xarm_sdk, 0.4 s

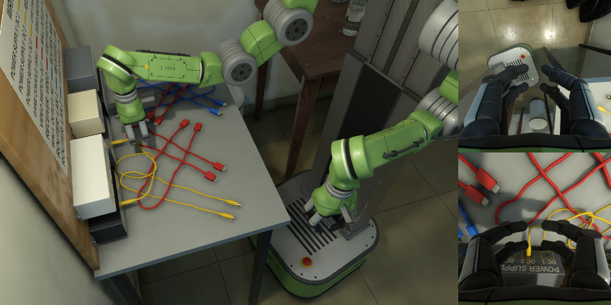R 548 -305 52, 0 0 -100, 18 98 0, 19, tips 18 -18 131, 18 18 131, -18 18 131, -18 -18 131. L 278 197 51, 0 0 -100, 94 -35 0, 20, tips 18 18 147, 18 -18 147, -18 -18 147, -18 18 147. Base. Camera 702 426 841, -34 -53 -78, -84 54 0
right.set_servo_cartesian([547.6, -304.8, 52.2, 180.0, 0.3, 169.8])
right.set_gripper_position(131)
right.move_thumb(18.2, -17.6, 130.8)
right.move_index(18.4, 17.7, 130.7)
right.move_middle(-18.4, 17.8, 130.6)
right.move_ring(-18.4, -18.1, 130.8)
left.set_servo_cartesian([278.0, 197.4, 50.6, 179.8, 0.2, 69.3])
left.set_gripper_position(133)
left.move_thumb(18.4, 18.1, 146.7)
left.move_index(18.4, -17.6, 146.7)
left.move_middle(-18.4, -17.7, 146.7)
left.move_ring(-18.4, 17.7, 146.6)
base.move(0.0, 0.0, 0.0)

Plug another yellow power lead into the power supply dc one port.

right.set_servo_cartesian([521.0, -220.0, 55.4, 179.8, -0.3, 208.3])
right.move_thumb(18.2, -18.1, 130.4)
right.move_index(18.4, 18.4, 131.0)
right.move_middle(-18.4, 17.1, 130.6)
right.move_ring(-18.4, -18.5, 130.8)
left.set_servo_cartesian([278.2, 197.9, 50.4, 179.7, 0.2, 69.3])
left.set_gripper_position(134)
left.move_thumb(18.4, 17.5, 146.7)
left.move_index(18.4, -18.3, 147.2)
left.move_middle(-18.4, -17.4, 147.1)
left.move_ring(-18.4, 18.3, 147.0)
base.move(0.2, -0.1, 0.0)
